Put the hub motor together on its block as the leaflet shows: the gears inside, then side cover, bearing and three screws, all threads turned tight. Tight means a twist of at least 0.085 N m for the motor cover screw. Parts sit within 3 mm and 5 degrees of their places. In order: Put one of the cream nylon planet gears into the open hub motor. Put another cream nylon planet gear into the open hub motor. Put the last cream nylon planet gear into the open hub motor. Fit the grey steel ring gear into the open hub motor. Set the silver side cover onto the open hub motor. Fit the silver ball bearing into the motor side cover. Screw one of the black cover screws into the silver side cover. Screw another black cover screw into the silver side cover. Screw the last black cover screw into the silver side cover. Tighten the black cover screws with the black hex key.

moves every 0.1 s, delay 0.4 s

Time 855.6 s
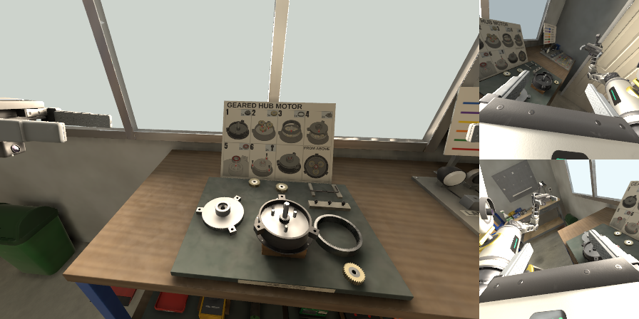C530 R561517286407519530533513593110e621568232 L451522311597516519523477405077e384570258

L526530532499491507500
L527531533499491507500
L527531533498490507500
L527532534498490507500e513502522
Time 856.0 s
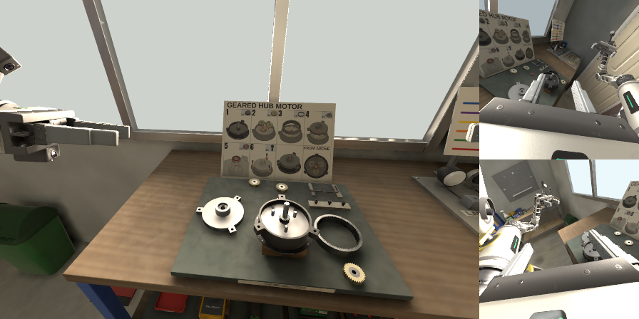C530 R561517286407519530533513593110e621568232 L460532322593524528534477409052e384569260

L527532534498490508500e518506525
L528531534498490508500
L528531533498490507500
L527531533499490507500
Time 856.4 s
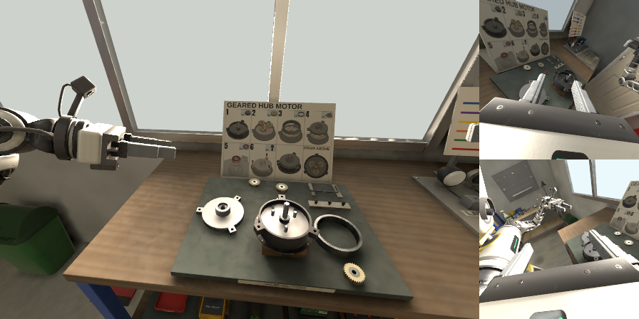C530 R561517286407519530533513593110e621568232 L470544335586534538546479414052e387568268

L527531534499490507500
L527531534498491507500
L527531533498491508500
L527530533498490508500
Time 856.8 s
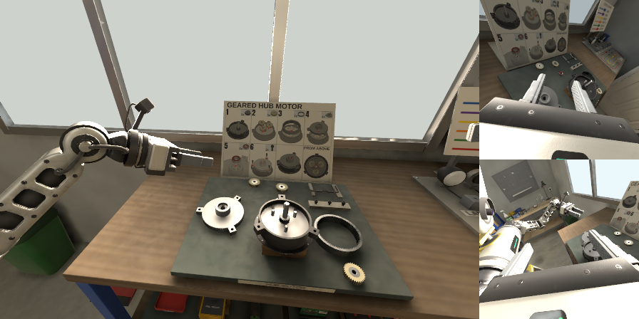C530 R561517286407519530533513593110e621568232 L484560351574546550562484423052e397571279

L527530533498490507500
L527531533498490507500
L527531532498490507500
L527530531498491507500
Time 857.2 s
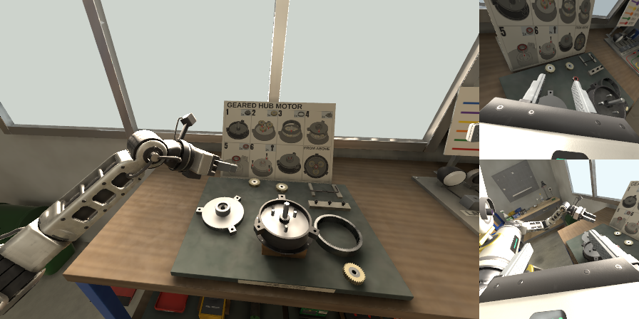C530 R561517286407519530533513593110e621568232 L495572364562554557572488432052e413574289

L525527530499492507500
L520522524499493505500
L514516517499494504500
L509511511
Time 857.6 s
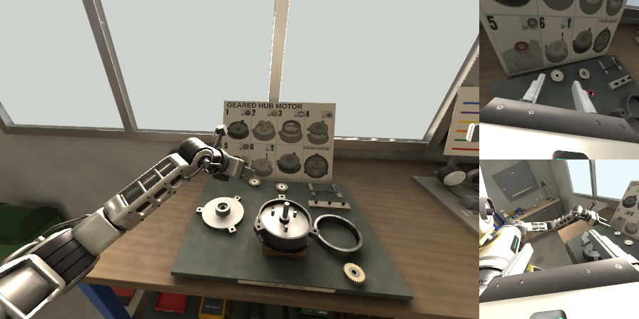C530 R561517286407519530533513593110e621568232 L507586378548562562582495442052e431574296

L505505506500498501500
L502502502
hold
hold
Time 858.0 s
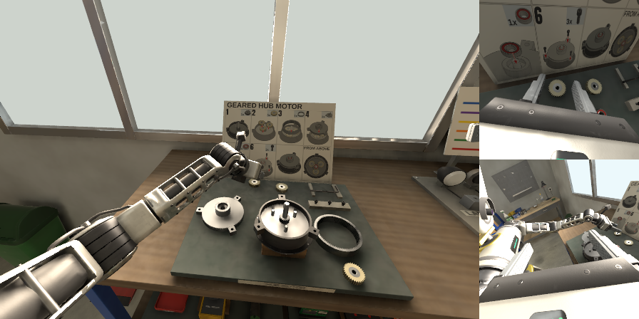C530 R561517286407519530533513593110e621568232 L513594387538566565586500449052e443571299

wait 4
L500504499
L499508498
L499513498
L500516498
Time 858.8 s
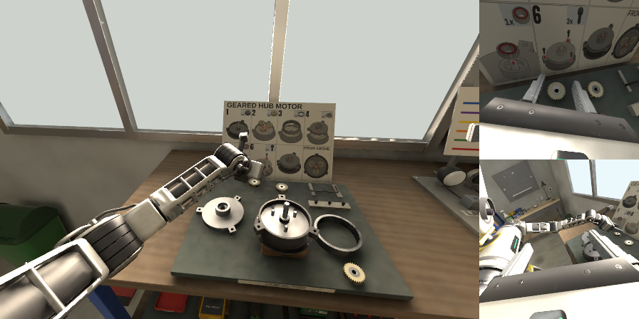C530 R561517286407519530533513593110e621568232 L514594387538566565587500450052e444571299

L500514499
L500509500
hold
hold
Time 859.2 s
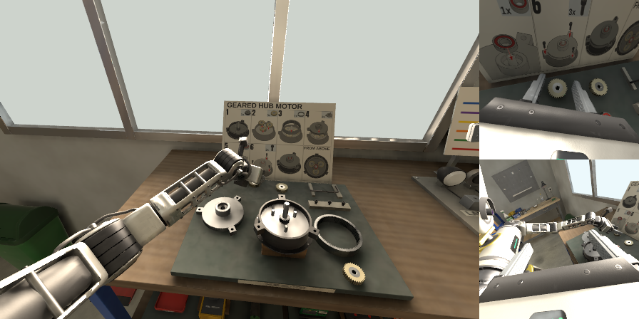C530 R561517286407519530533513593110e621568232 L514599386538566565587500450052e444573298

L500500500500500500473
hold
hold
hold
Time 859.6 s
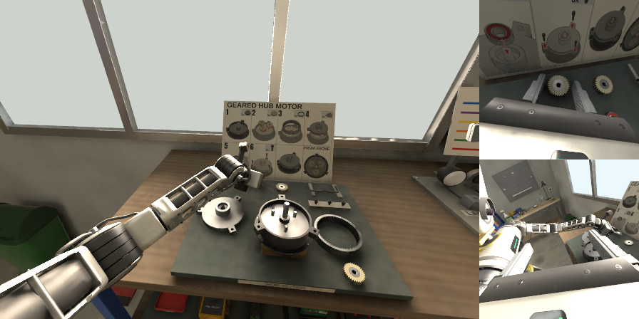C530 R561517286407519530533513593110e621568232 L514602386538566565587500450052e444574298

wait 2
L500495500
L500488499
L501478496501502500500
L503472491500503500500
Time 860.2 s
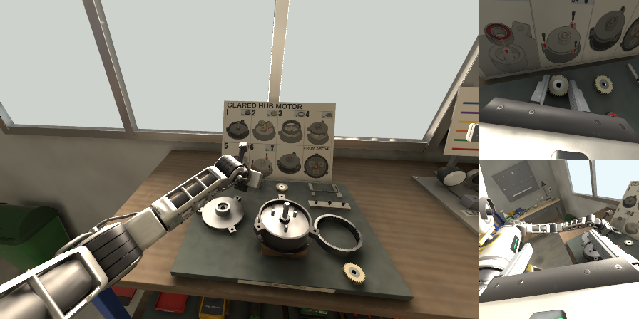C530 R561517286407519530533513593110e621568232 L514602386538566565587500450037e444574298

L507468483500504500500
L511467474500506500500
L514470466500507500500
L516475460500508500500
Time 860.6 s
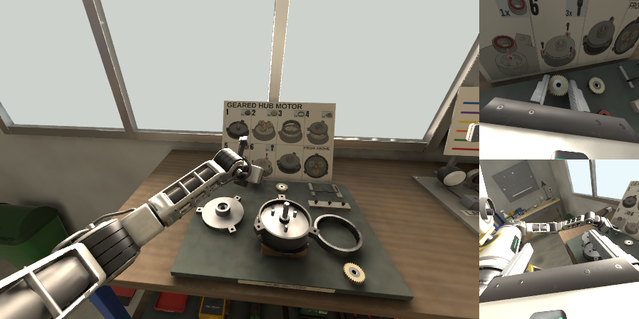C530 R561517286407519530533513593110e621568232 L514593384539565565585500448037e442572299

L518481456499508501500
L519485455499508501500e502505497
L519489453500509500500
L519493452500509500500
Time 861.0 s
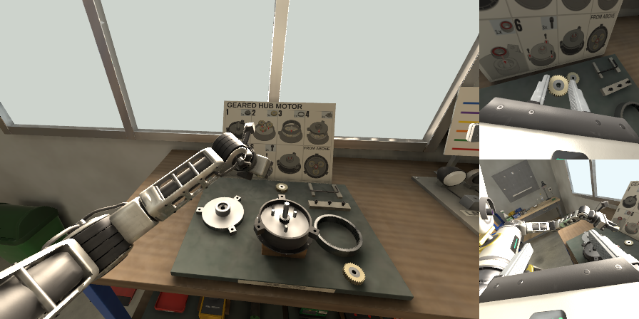C530 R561517286407519530533513593110e621568232 L520580370546565561580500440037e439571299

L519499453499509500500
L519503456499508500500
L515508465499507500500
L510511475500505500500
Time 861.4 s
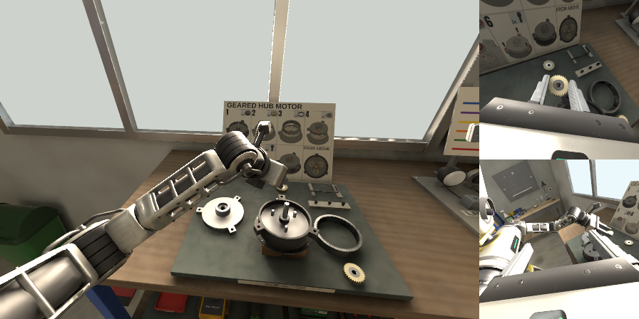C530 R561517286407519530533513594110e621568232 L528574349553565554571501430037e440573298

L506511486500503500500
L503509494
hold
hold
